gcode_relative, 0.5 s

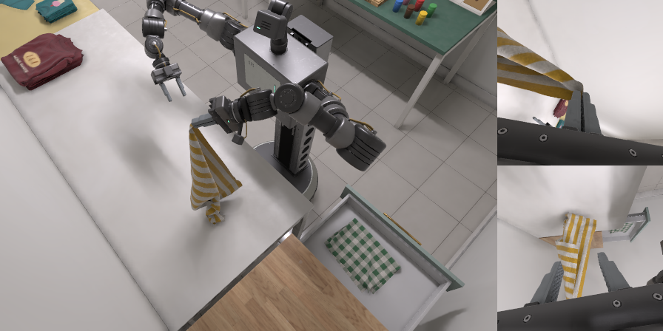R 427 -195 1158, 16 81 -56, -98 8 -17, 54. L 520 151 1411, 69 -61 -39, 28 -27 92, 2. Base. Camera 757 710 2197, -29 -39 -88, -77 64 -3

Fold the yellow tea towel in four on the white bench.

T1 G91 G1 X-1.9 Y-7.0 Z4.1 A4.3 B-2.4 C0.9 S53.9
T2 G91 G1 X-18.5 Y-15.9 Z67.1 A-2.5 B-2.0 C3.7 S0.0
